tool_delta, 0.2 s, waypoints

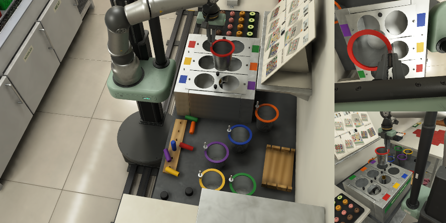R 72 1079 1177, 0 100 0, -97 0 26, 7. Base. Camera 1501, -9 80 60, 99 11 0

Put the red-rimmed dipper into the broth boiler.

R444527491501499498493
